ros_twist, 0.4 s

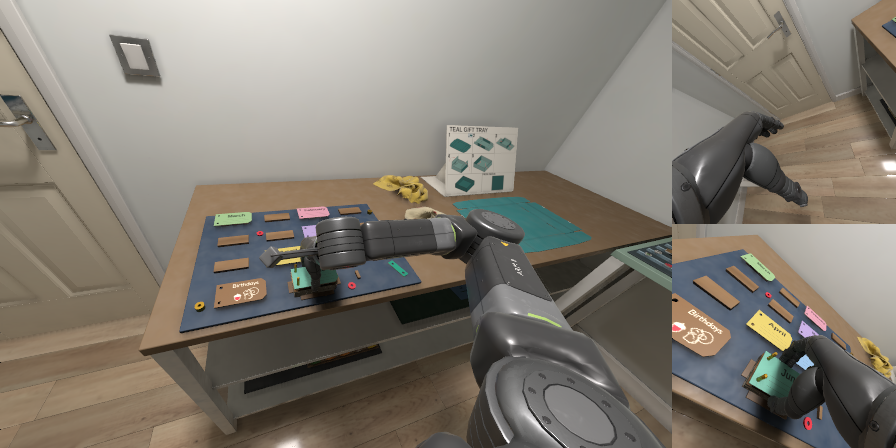R 433 -251 47, 1 -1 -100, 94 -34 1, 53, tips 15 13 124, 23 81 125, 6 81 125, -10 43 56, -22 41 51. L 404 450 289, 0 0 -100, -100 0 0, 96, tips 15 12 123, 21 -106 124, 4 -106 125, -13 -107 122, -28 -104 102. Base. Head -38 30. Camera 152 -54 470, 59 -53 -61, -60 -79 11

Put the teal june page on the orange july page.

right_twist: {linear: {x: 0.000, y: 0.000, z: -0.011}, angular: {x: -0.01, y: -0.01, z: -0.02}}
right_gripper: {position: 0.038}
right_thumb: {thumb_x: 0.000, thumb_y: 0.000, thumb_z: 0.000}
right_index: {index_x: 0.000, index_y: 0.000, index_z: 0.000}
right_middle: {middle_x: 0.000, middle_y: 0.000, middle_z: 0.000}
right_ring: {ring_x: 0.000, ring_y: 0.000, ring_z: 0.000}
right_little: {little_x: 0.000, little_y: 0.000, little_z: 0.000}
left_twist: {linear: {x: 0.000, y: 0.000, z: 0.000}, angular: {x: 0.00, y: 0.00, z: 0.00}}
left_gripper: {position: 0.096}
left_thumb: {thumb_x: 0.000, thumb_y: 0.000, thumb_z: 0.000}
left_index: {index_x: 0.000, index_y: 0.000, index_z: 0.000}
left_middle: {middle_x: 0.000, middle_y: 0.000, middle_z: 0.000}
left_ring: {ring_x: 0.000, ring_y: 0.000, ring_z: 0.000}
left_little: {little_x: 0.000, little_y: 0.000, little_z: 0.000}
cmd_vel: {linear: {x: 0.000, y: 0.000}, angular: {z: 0.000}}
head: {pan: 0.00, tilt: 0.00}
